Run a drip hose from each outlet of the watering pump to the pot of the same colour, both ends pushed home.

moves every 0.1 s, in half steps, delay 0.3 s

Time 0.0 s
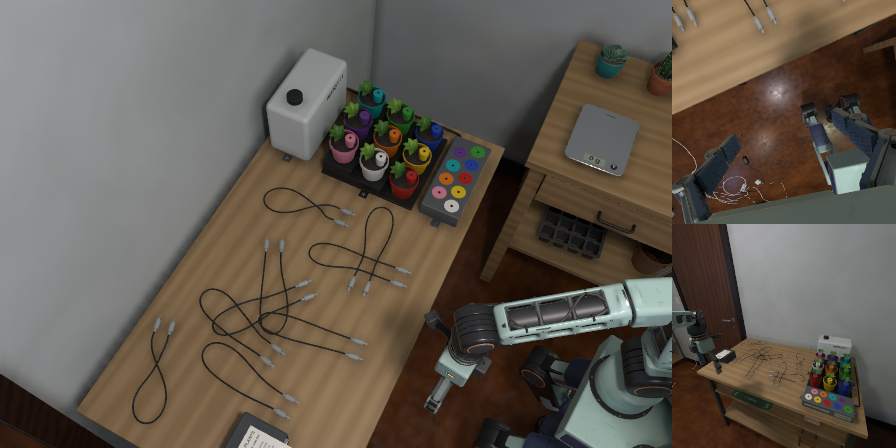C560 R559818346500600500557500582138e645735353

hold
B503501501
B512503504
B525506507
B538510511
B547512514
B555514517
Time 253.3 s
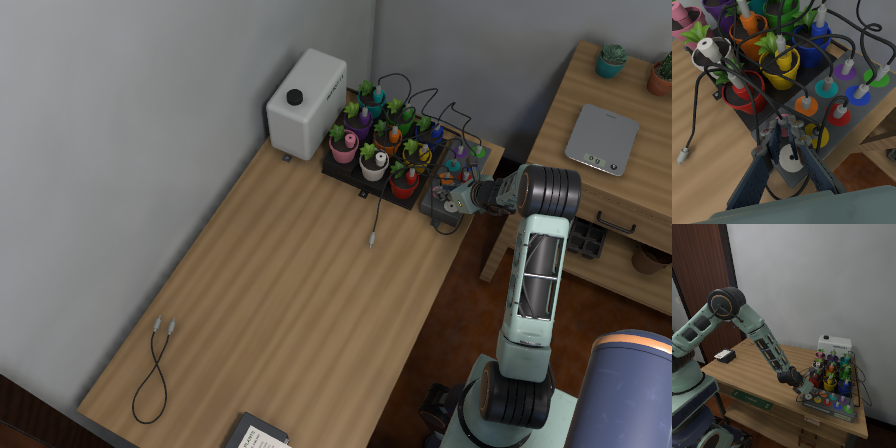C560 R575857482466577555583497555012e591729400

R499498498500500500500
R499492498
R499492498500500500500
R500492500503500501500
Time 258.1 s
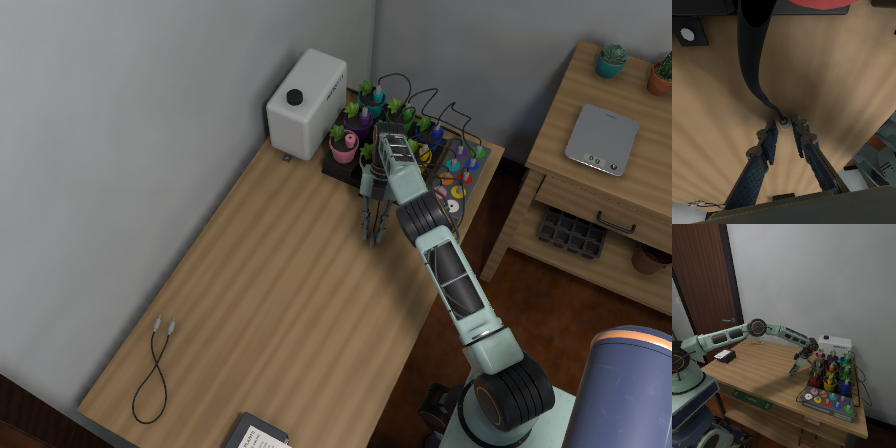C560 R527868457489588454597500476024e544770410

hold
hold
hold
hold
hold
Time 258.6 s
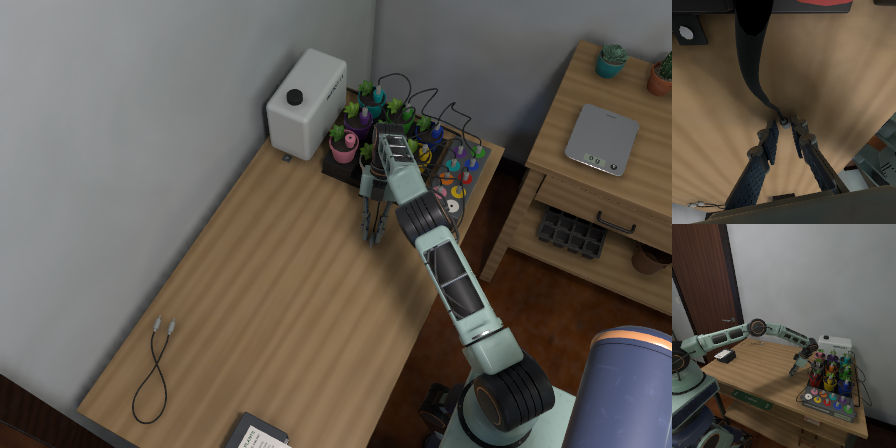C560 R527868457489588454597500476022e544770410

hold
hold
R497488495
R491472489
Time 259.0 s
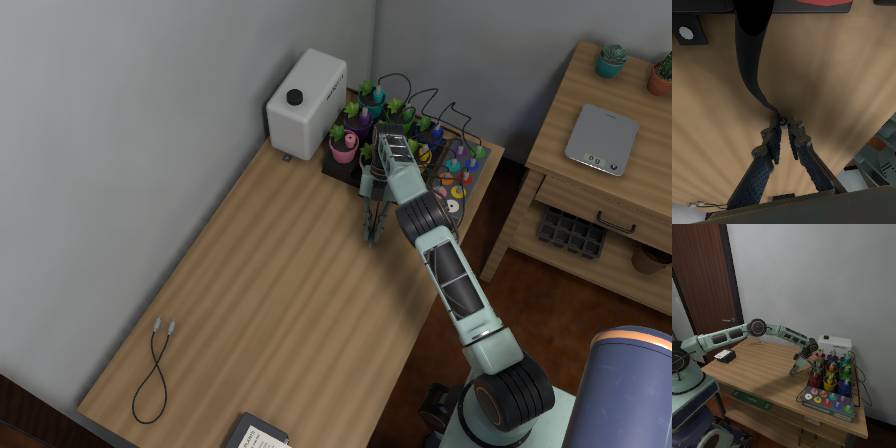C560 R527868457489588454597500476012e544770410

R479460480e475460481
R468458471
R461460466
R457464464
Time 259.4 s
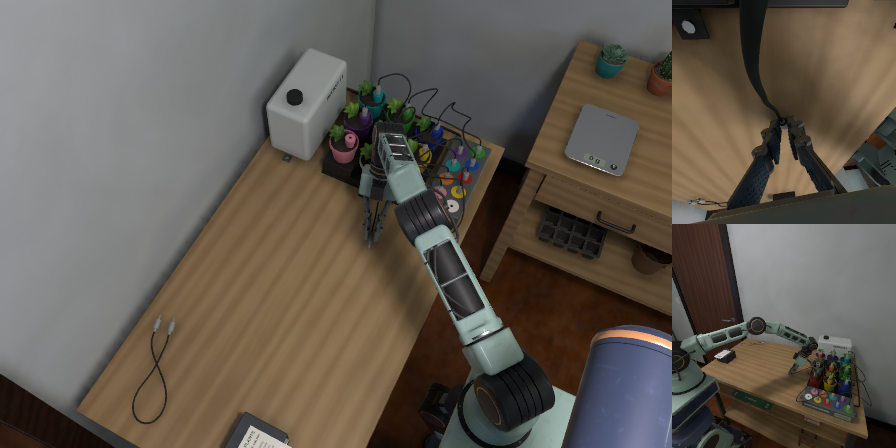C560 R526865456489588454597500476012e543767409

R454468464
R452470465
R458474470
R466480475
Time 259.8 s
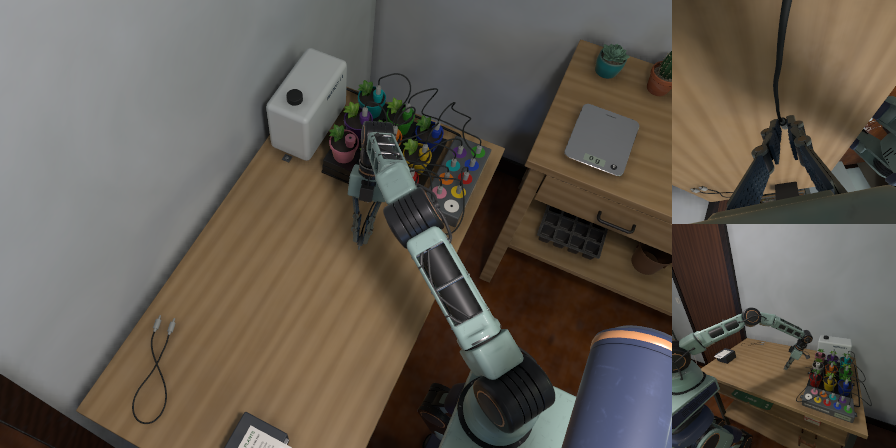C560 R518857449489588454597500476012e537756403

R475486481
R481488486
hold
hold
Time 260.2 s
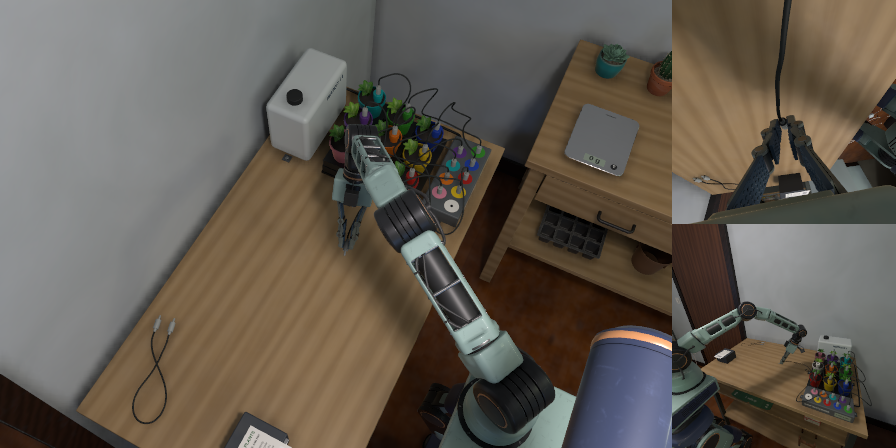C560 R509851442489588454597500476012e532750397

hold
R500500500
hold
R501496502502500499500
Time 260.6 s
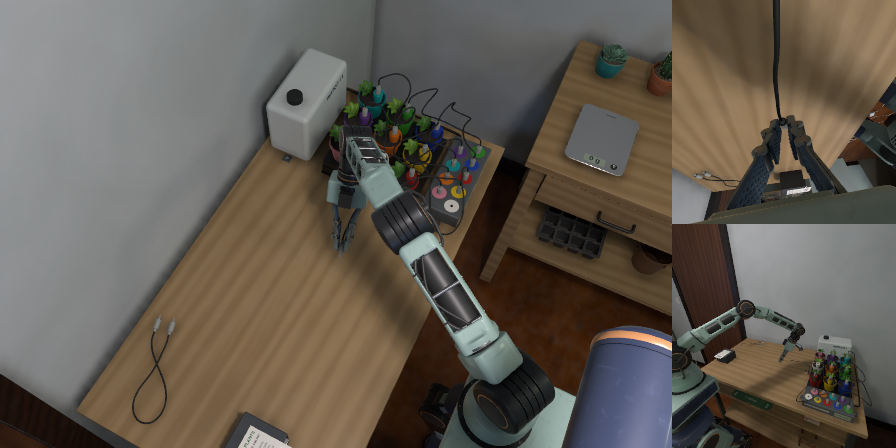C560 R506850441489588454597500476012e531749396

R508478504509500499500
R517452510515500497500
R527416518523500494500
R537390526527500494500
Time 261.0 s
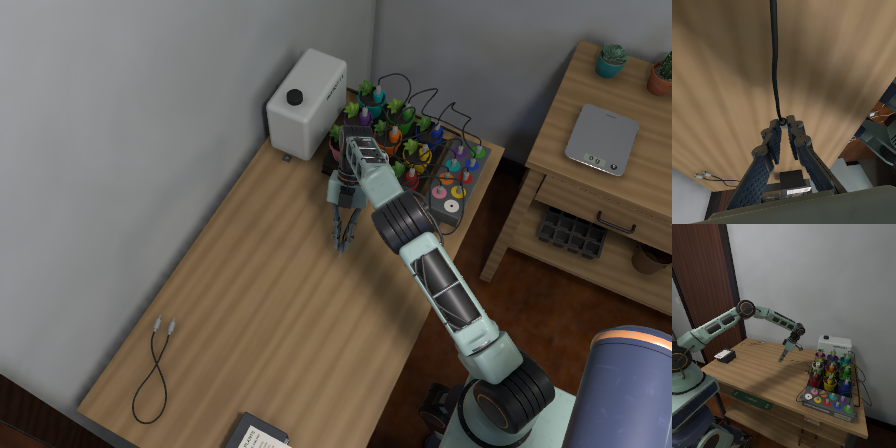C560 R506850441489588454597500476012e531749396

R541378528527500494500
R541378528526500492500e516428441
R540378531526500492500
R541380528526498492500
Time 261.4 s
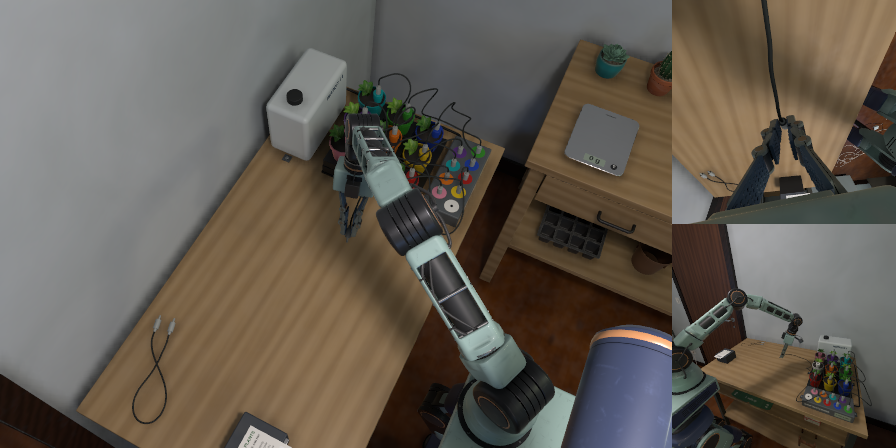C560 R512833444491595469597501476012e533732387

R543380531527498494500
R541382535527500494500
R540390548530500492500
R535406566533500492500
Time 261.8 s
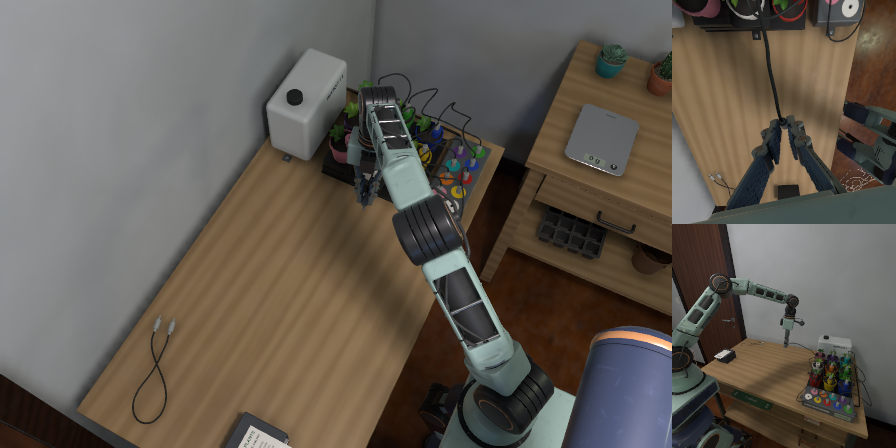C560 R521807450496599488597501477012e538717374

R524440590536500493500
R515476608538500492500
R500518615535500491500
R489548613532500493500
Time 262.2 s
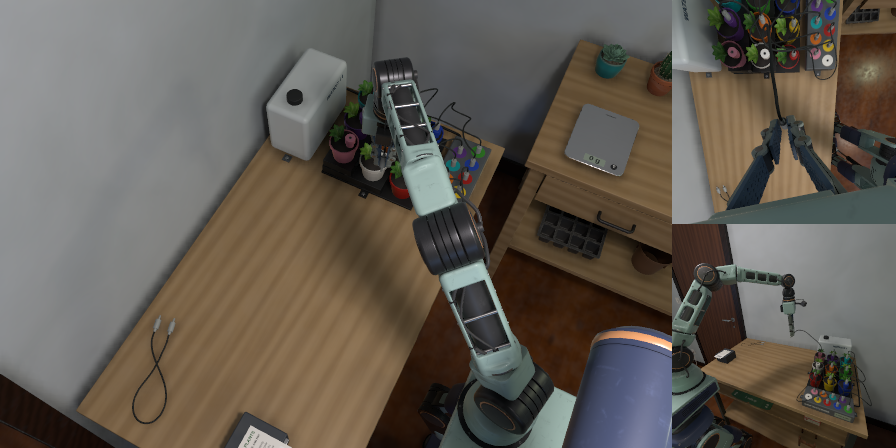C560 R529783461502599511597501477012e543709367

R474574602530500494500
R461592586530500494500e446556524
R445606554528500495500e437554506
R435614525524498496500e434552491
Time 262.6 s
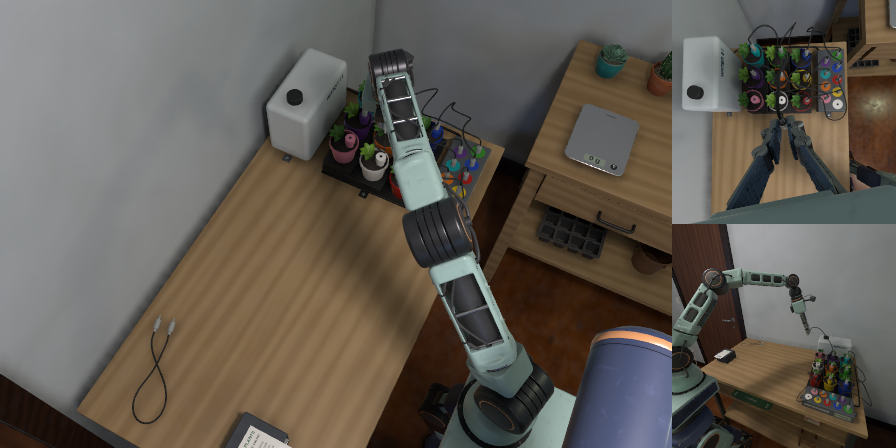C560 R531784484508594535597501477012e539716373

R431620508521498495500
R435614507519500497500
R452594525515500497500
R475566546512500499500
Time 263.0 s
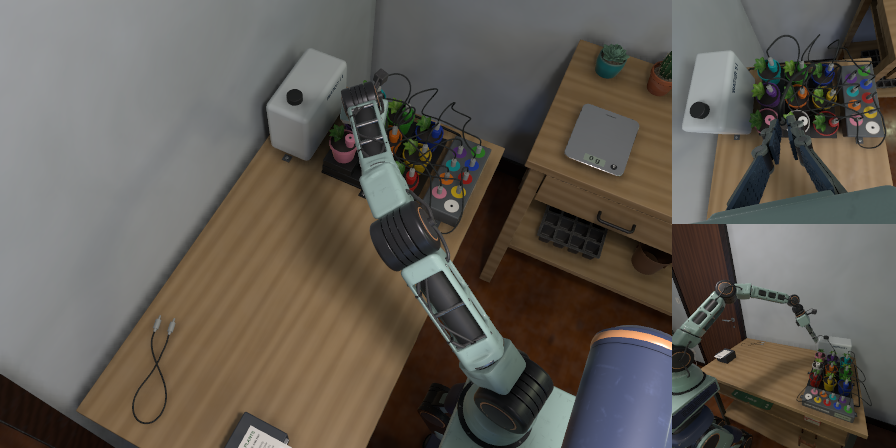C560 R520806497511585552597501477012e527728376

R495536554507500500500
R506514544
R504504524503498501500
R503502508
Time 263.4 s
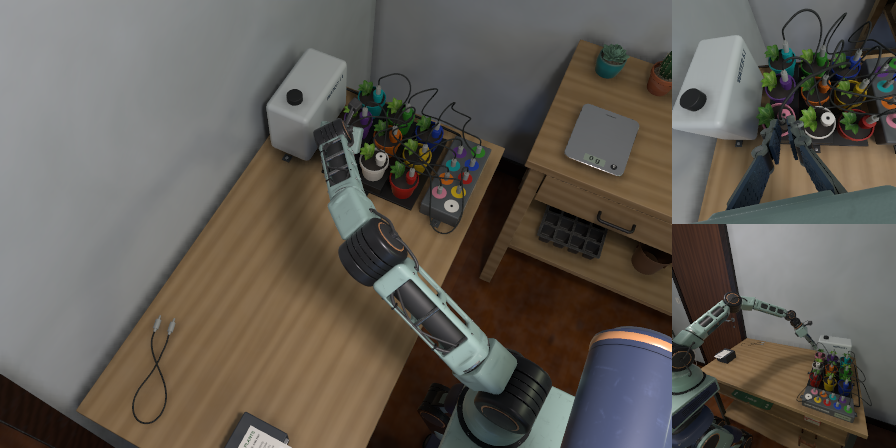C560 R511823502514578560597500477012e516743378

hold
hold
R503506501
R506510501502500499500
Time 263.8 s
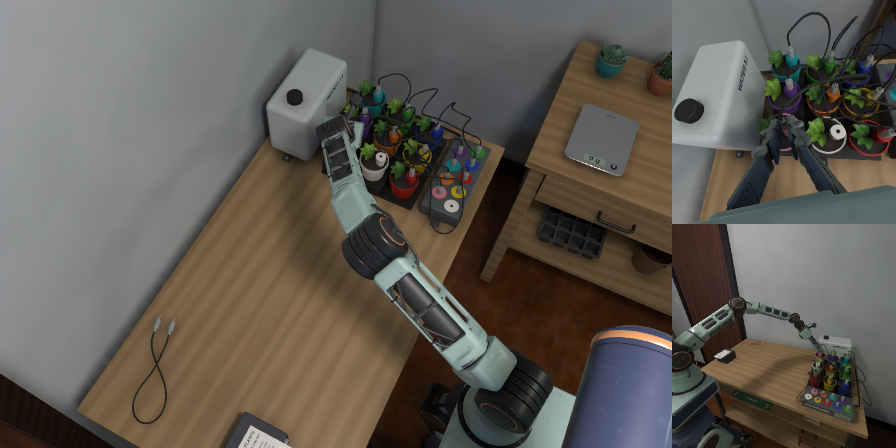C560 R511827510513576563597501478012e518747383

R503512501
R500510500
R500512500
R500516500
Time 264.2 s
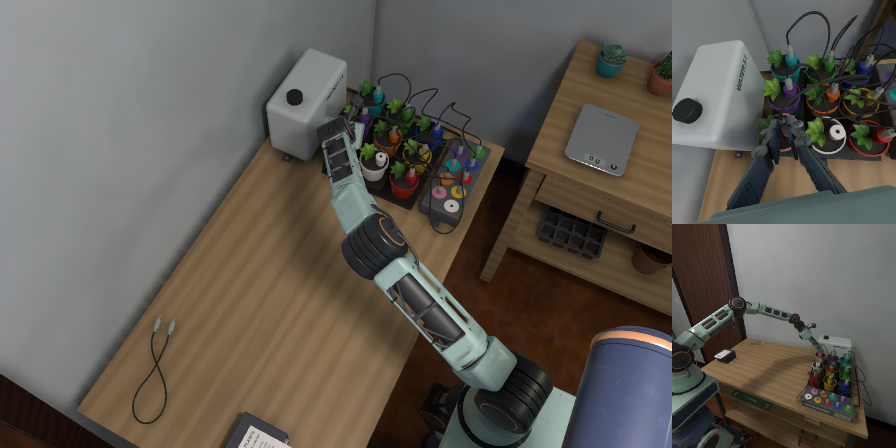C560 R512828510514576563597501478012e517747383

R502526499496500501500
R501538497493500500500
R501554494490502499500
R500564493490502499500
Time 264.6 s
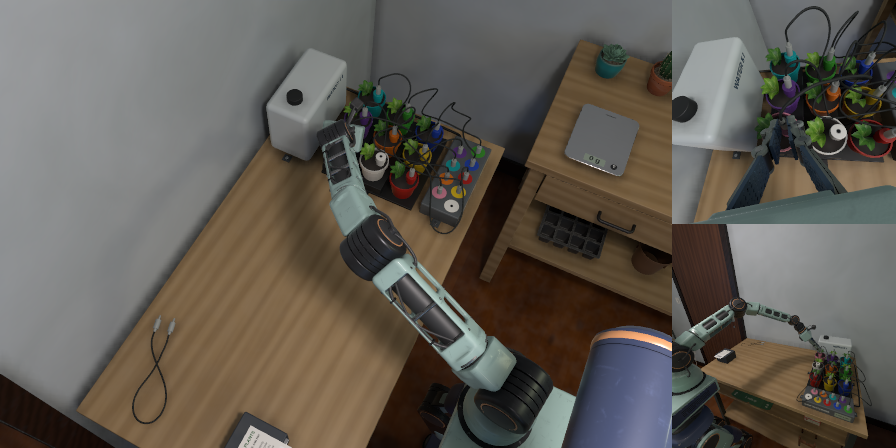C560 R512830510514576564597501478012e517748383

R500570493487502499500
R501568494
R503560493486500500500
R501554494487500502500
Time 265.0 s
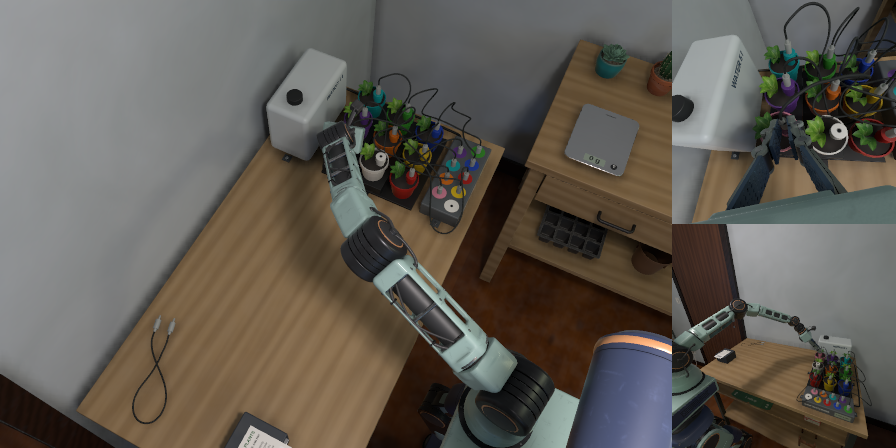C560 R512832510514576564597501477012e517751384

R501524497494500502500
R497494499501500502500
R497488499503500501500
hold
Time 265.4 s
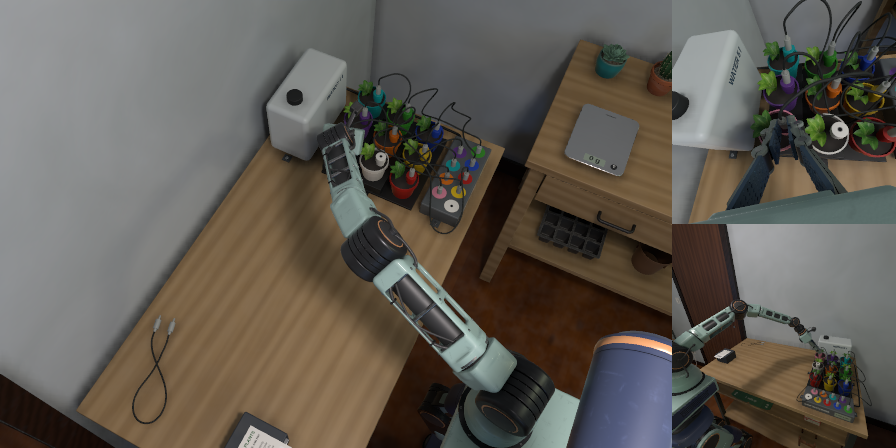C560 R512833510514576563597500478012e517751385

hold
R498494501503500501512
R500498500
R500500500
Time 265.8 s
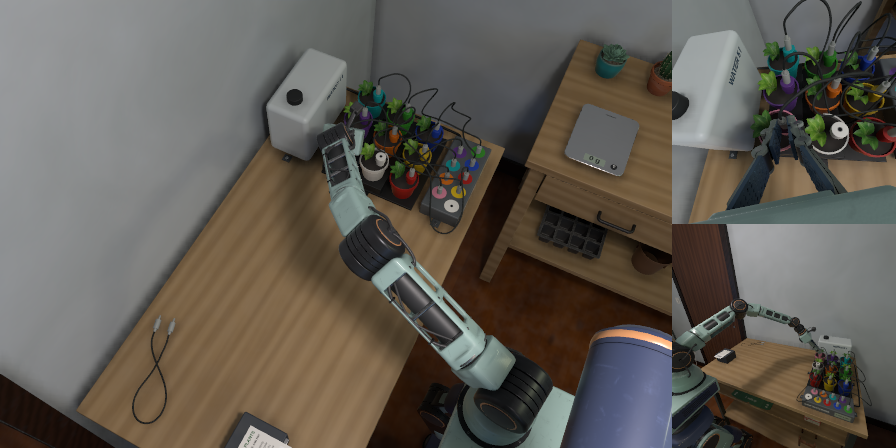C560 R512833510514576563597500478012e517750384

R499504496
R496484483498494497500
R490460463495486489500
R472458440494474480500
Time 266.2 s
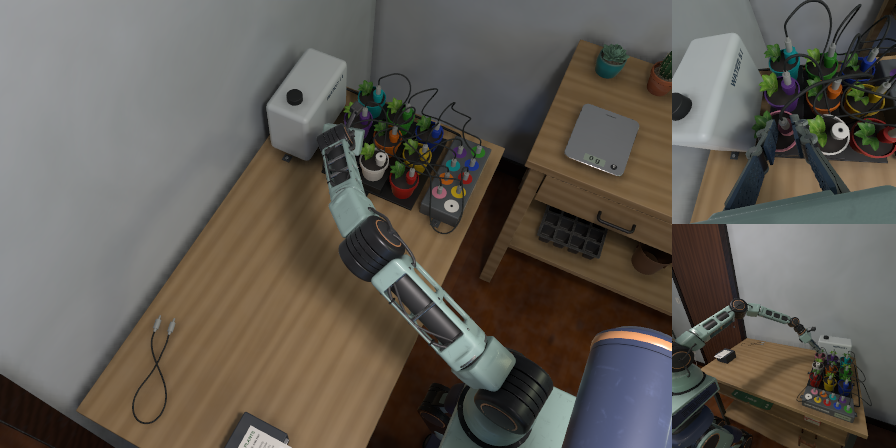C560 R512833510514576564597501478024e517750383

R453472423491462472500
R444488420490456468500
R439500420491454465509
R437512424492454467500
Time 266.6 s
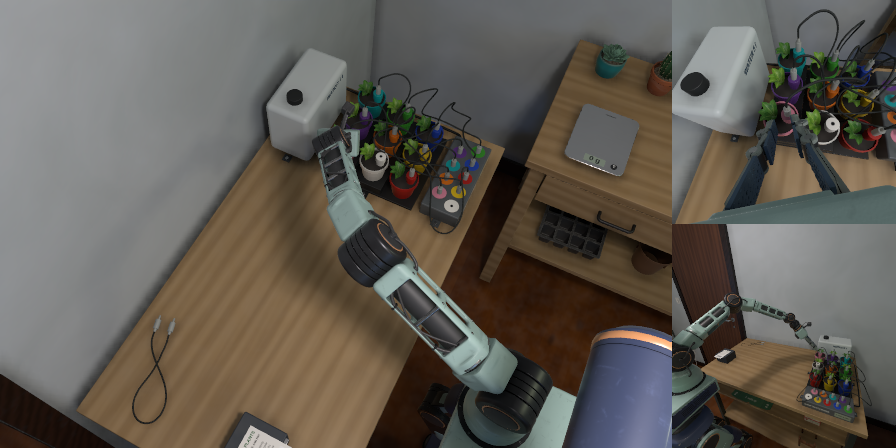C560 R507826500512576563599490493024e516742377

R435516425492454467500
R437518427493452468500
R434520424493452468500
R435520425493452468500
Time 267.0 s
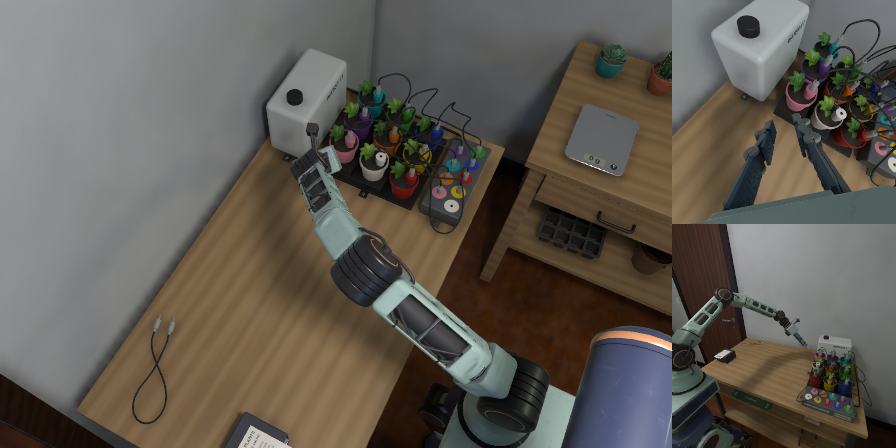C560 R494826483509578562590467528034e513735365

R435520425493452468500
R437520427495452467500
R437520427496452469500
R434520424496450469500e487502466
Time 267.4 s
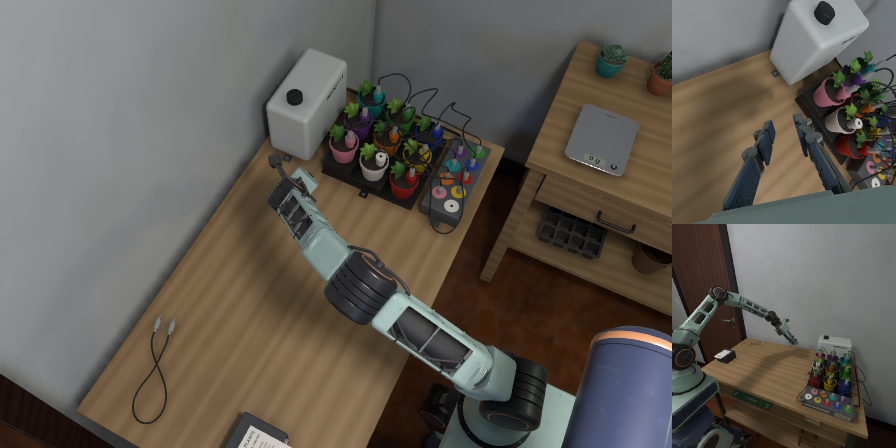C560 R480830468505579561564450559033e510732357

R435520425496450469500e488504467
R437520427497452471500
R435522425497452471500
R437520427497452471500
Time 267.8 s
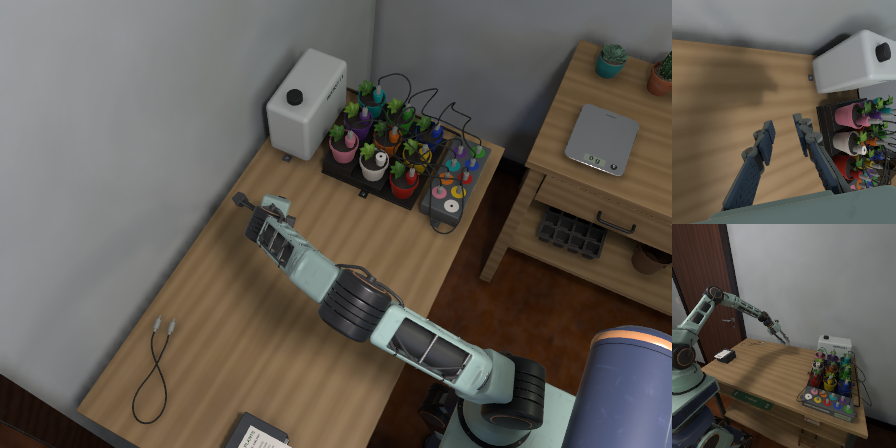C560 R466834452502580560526442577033e508732349

R434520424499450469500
R437518427500450471500
R437520424500450471500
R437520427501450473500
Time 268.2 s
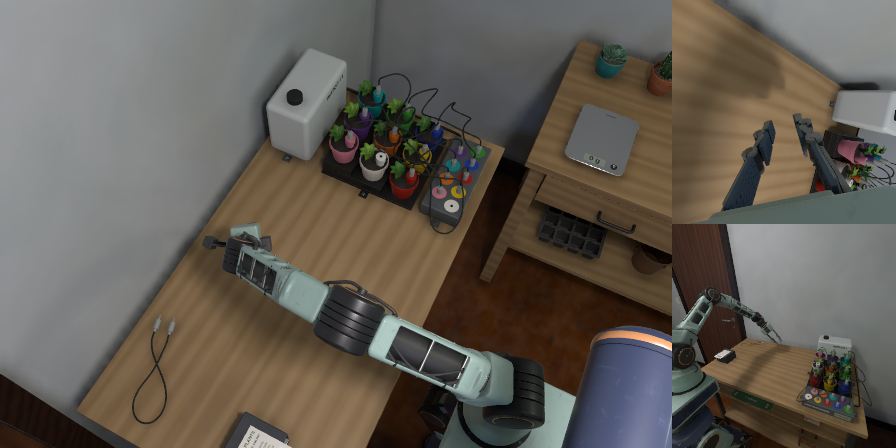C560 R452839436498581558483443580033e505734343

R437522427502450470500
R435520425503450472500
R437520427501450473500
R435520425503450472500
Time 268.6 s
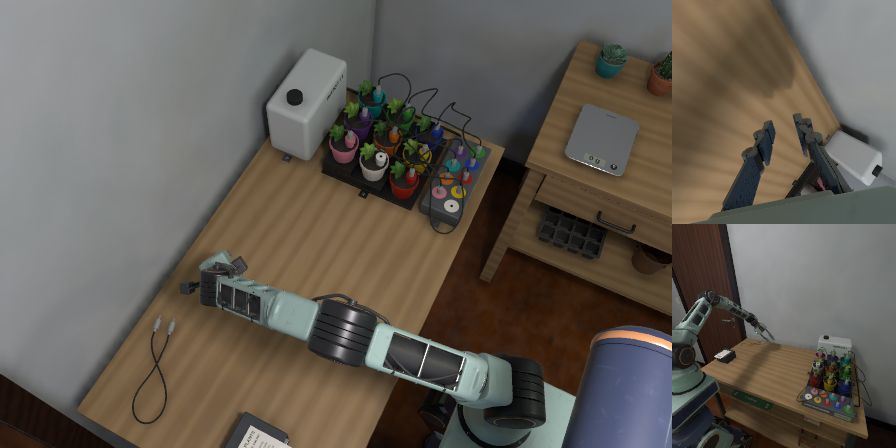C560 R438843420494582557442451565033e503737339

R438520429504450473500
R434522424504448473500
R438522429504450473500
R438526429505448472500
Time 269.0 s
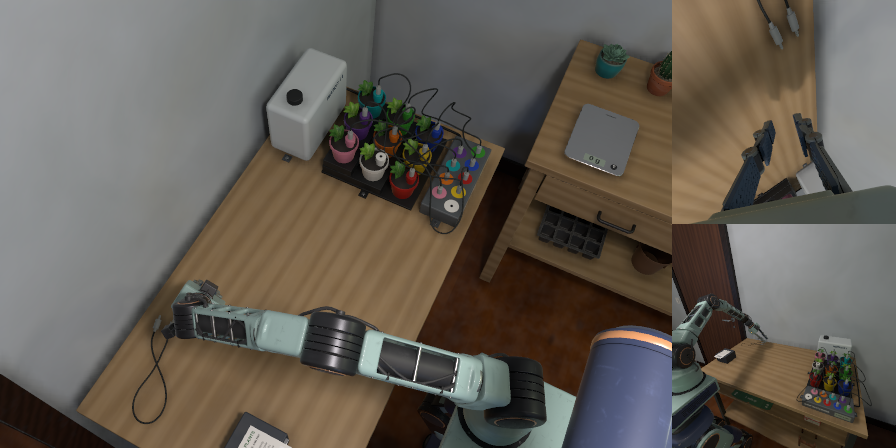C560 R424847404491582556414466537033e499742337

R440528436507450474500
R448530448506454477500
R461532464504462481500
R476532485503472486500
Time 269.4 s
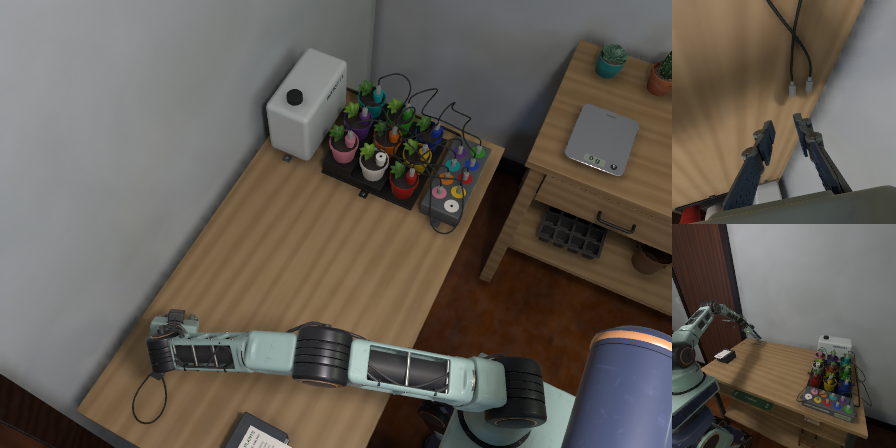C560 R410852389487583555401485500033e495752334

R488530501502482492500
R496520505501490497500
hold
hold
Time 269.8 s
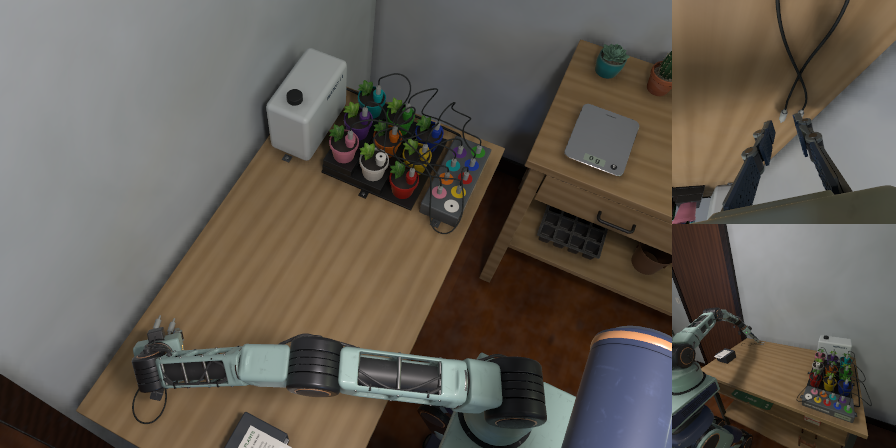C560 R403859383486583554403499475033e492763334

hold
R498512511503500501500
R498522523
R500528529504500502500
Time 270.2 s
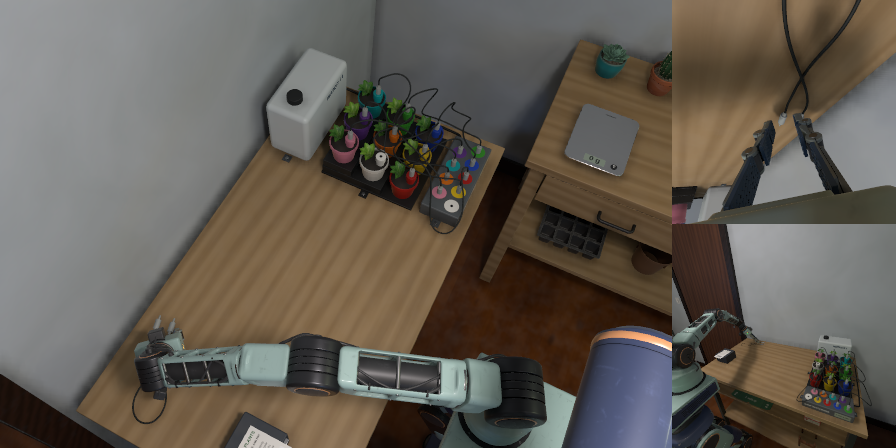C560 R402861383484583553404500472033e492764334

R499526527504500502500
R497526521503500501500
R495522518
R497520514
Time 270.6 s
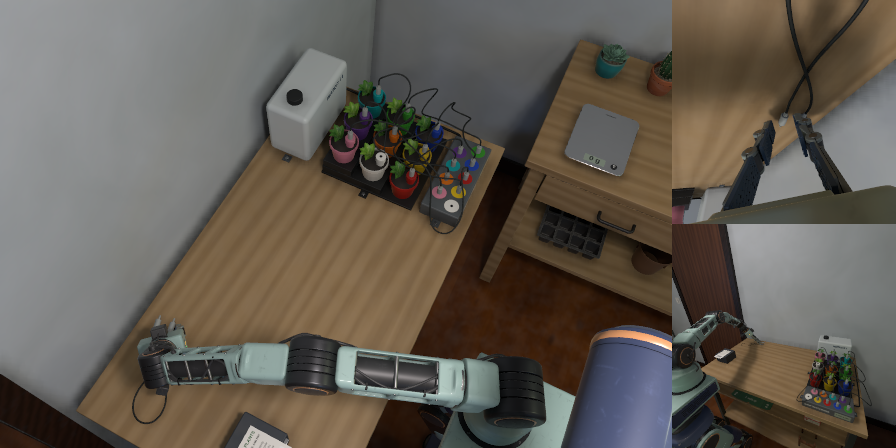C560 R402865388484582555404500472033e491768335

R498514511
hold
R499504503
R500504500500500500467
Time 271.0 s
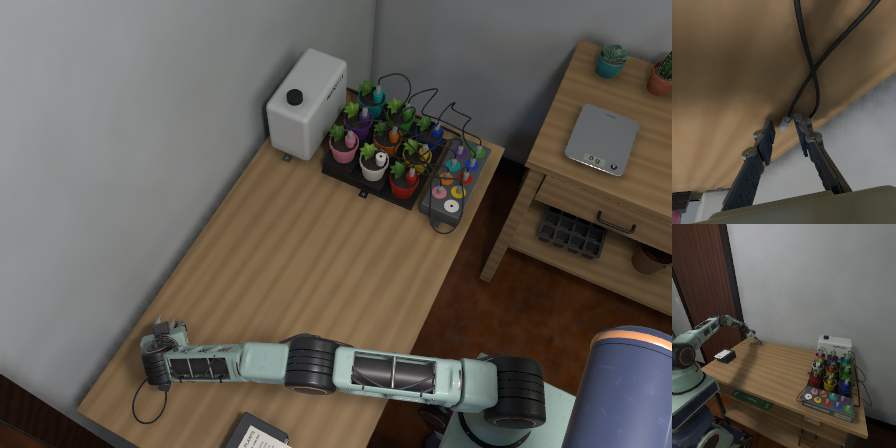C560 R402870391484581556404500472033e490774337

hold
hold
hold
hold
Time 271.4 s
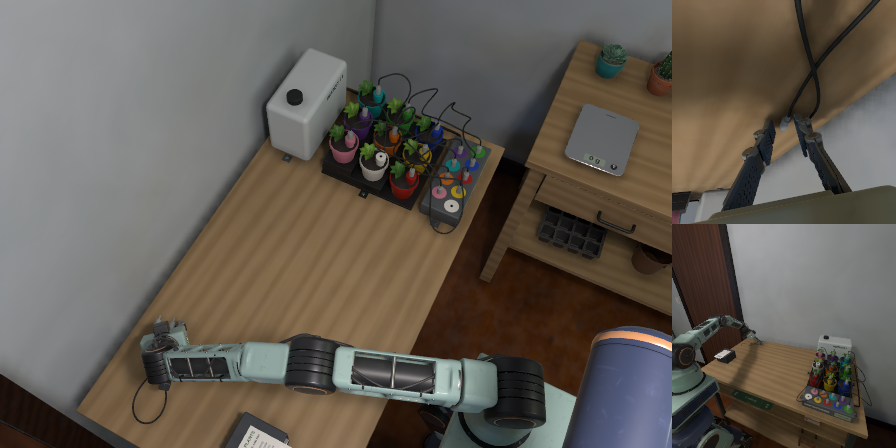C560 R401870392484581556404500472029e490775338

hold
hold
hold
hold
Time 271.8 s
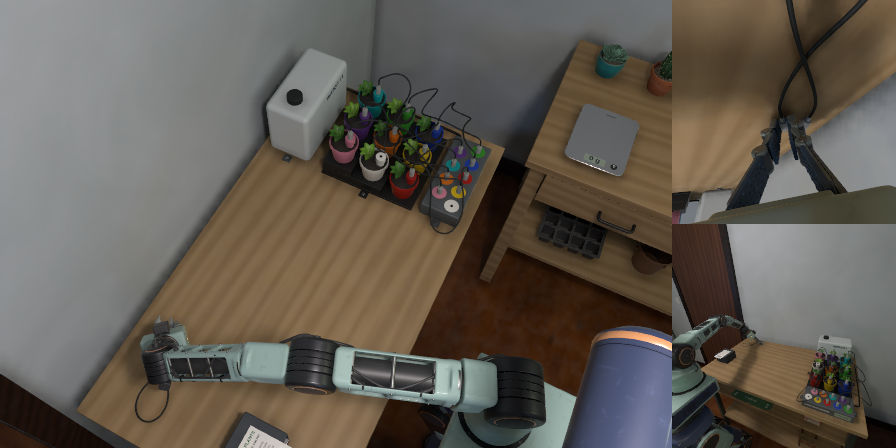C560 R401870392484581556404500472013e490775338

hold
R513480501
R531460503
R562456506
R594474507
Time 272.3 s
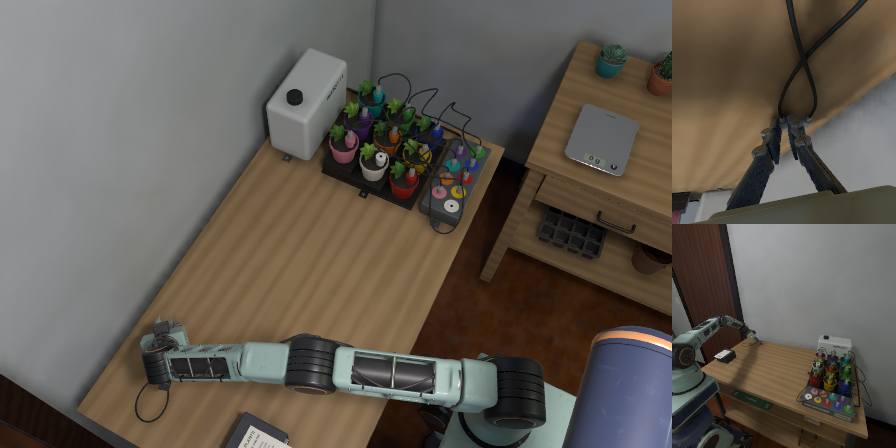C560 R401870392484581556404500472012e490775338

R614488508
R628498508498502497500e533414466
R628508511
R610518510
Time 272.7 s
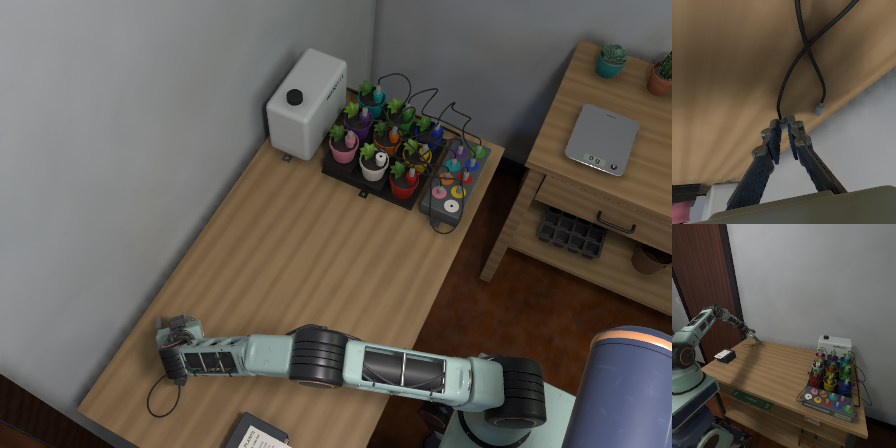C560 R414863393483581556404499471012e494754335

R578528505
R541536504
R517534501
R504518499499500498500
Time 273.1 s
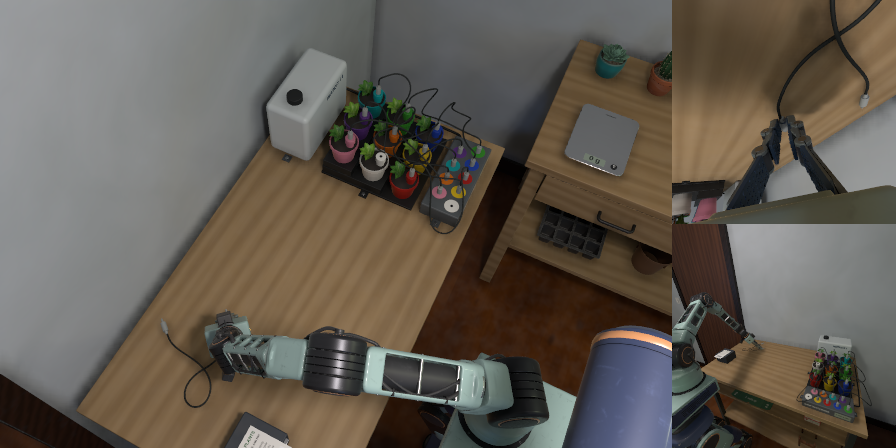C560 R439864394483582555404499472012e500740327

hold
hold
hold
hold
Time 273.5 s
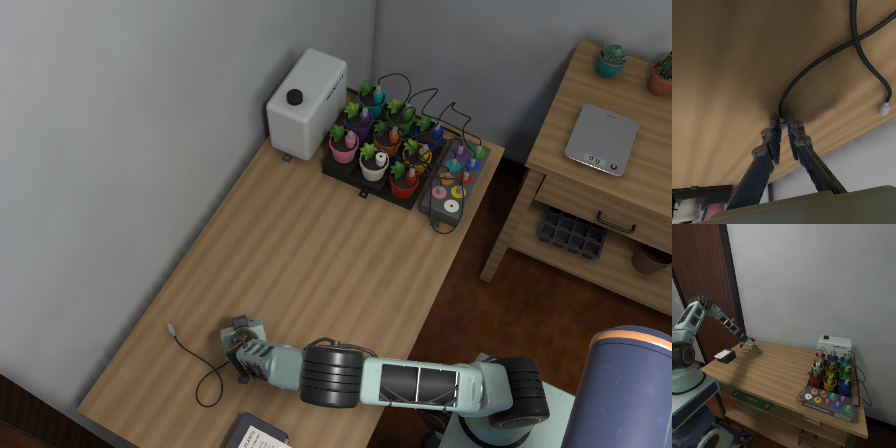C560 R445870394484582555404500472012e499742324

R500500500500500500540
hold
hold
hold
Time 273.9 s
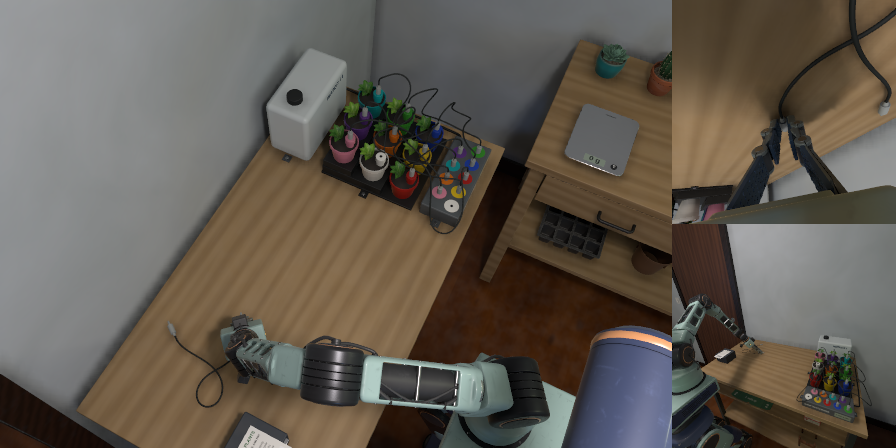C560 R445869394484582555404500472012e499742324

hold
hold
hold
hold
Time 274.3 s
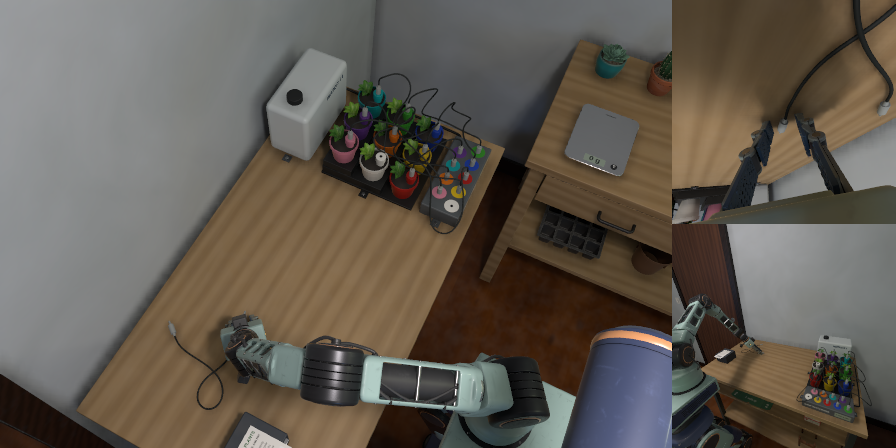C560 R445869394484582555404500472046e499742324

hold
hold
R501490494
R505468482
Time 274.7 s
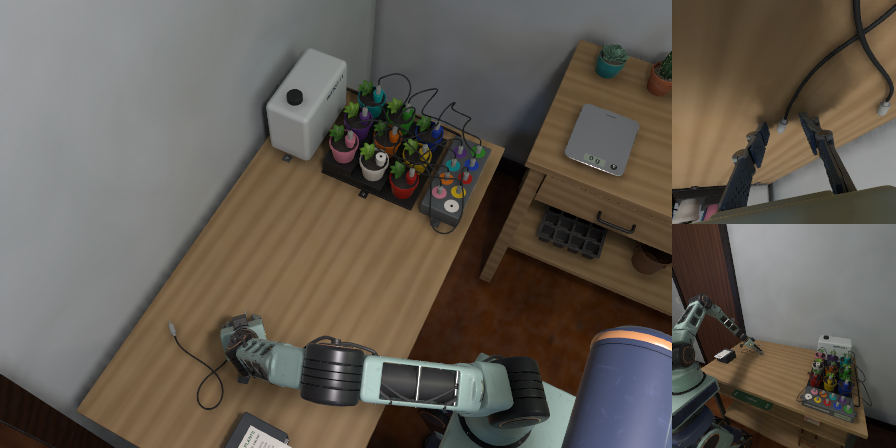C560 R445869394484582555404500472052e499742324

R510448464508500502472
R516438448521500505500
R516456448529500507500
R512490463533500509500
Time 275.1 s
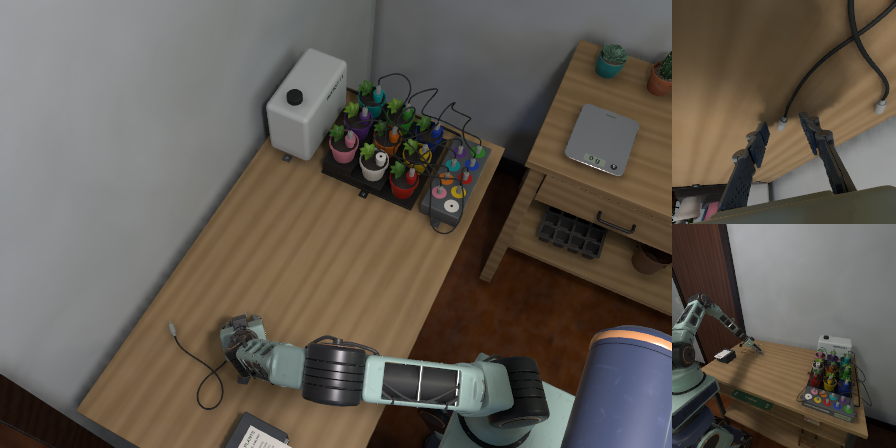C560 R445866393484582555404500472052e501739324

R503518491527500508500
R497528507516500506500
R496524512
R498512508
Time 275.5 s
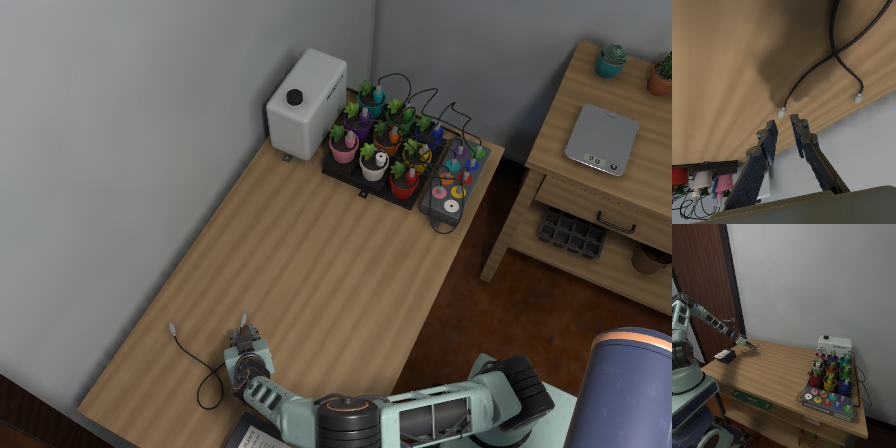C560 R448858383480570569404500472025e505742298

hold
R499500498
hold
R497500499500506500500
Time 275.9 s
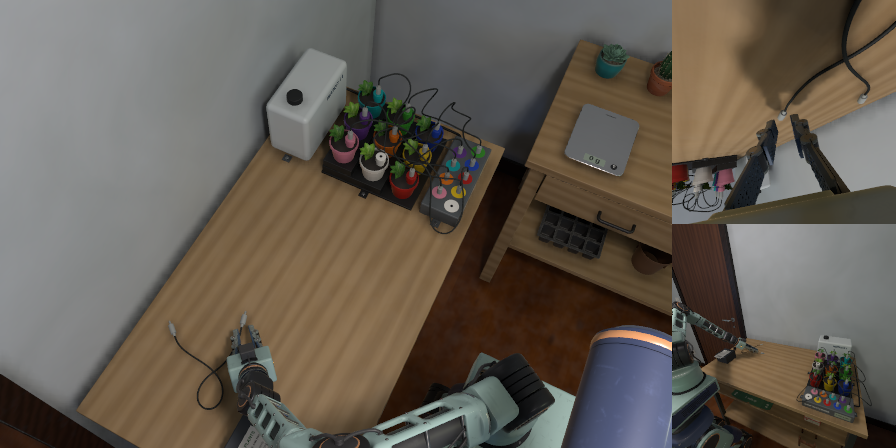C560 R448863385479564573404500472024e503752290

R492496503497516499500
R486494507497528499500
R481496508497542499500
R482500505499544498500
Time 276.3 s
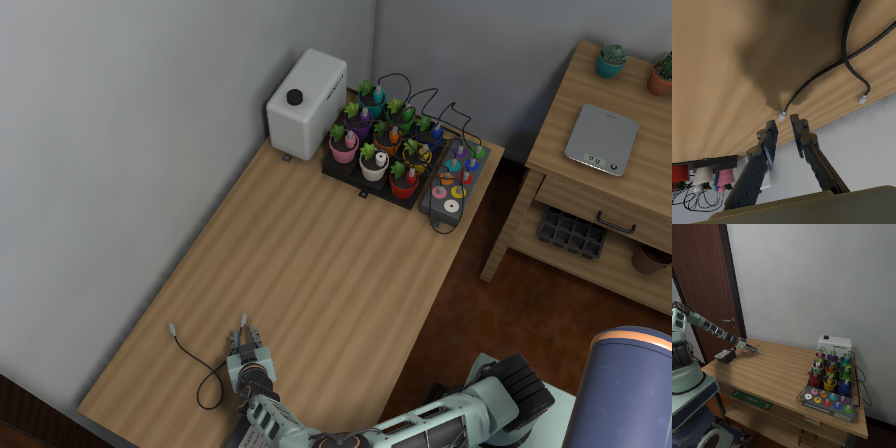C560 R448863385480564574403500474024e503752291

R483504504502540499500
R488504503504532499500
R491506504504524499500
R495504503503514501500
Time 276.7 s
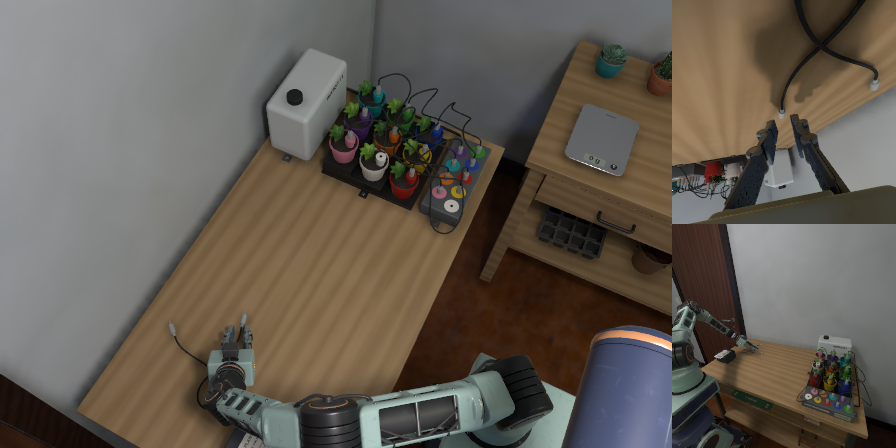C560 R444862386500566576400500500024e498752306

hold
hold
hold
hold
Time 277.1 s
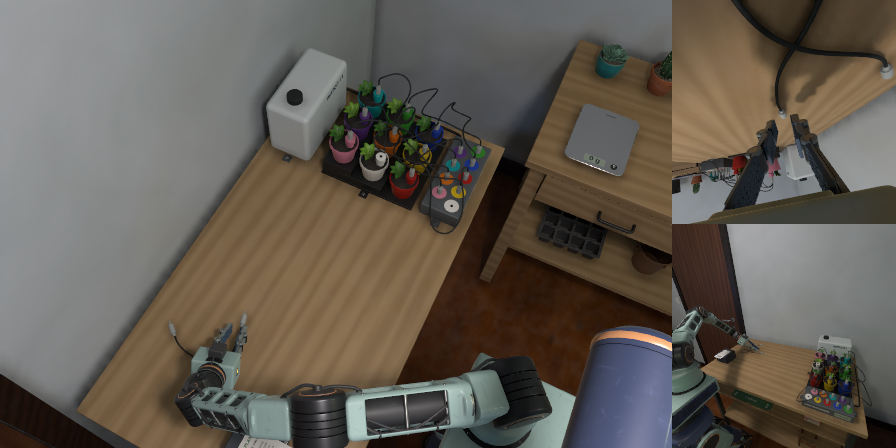C560 R442863386515564576402500519024e494760311

R502510511
R505518521
R506524527
R506522527
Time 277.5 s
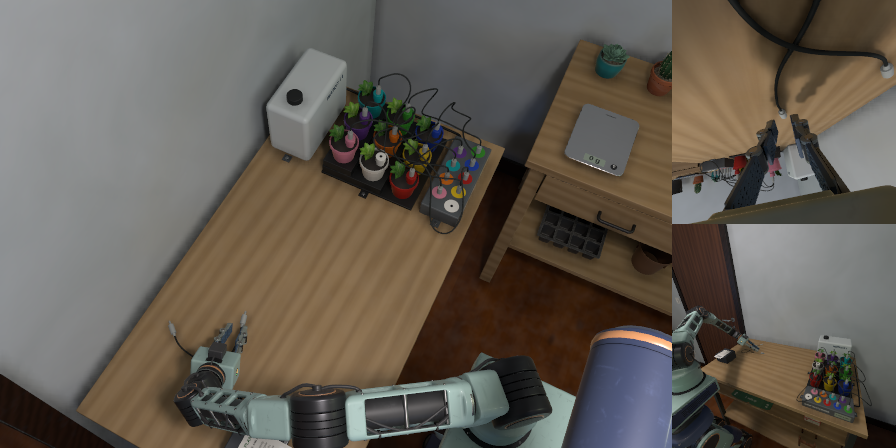C560 R442863386515564576402500519024e494760311

R506520523
R505518521
R502516518
R502510513
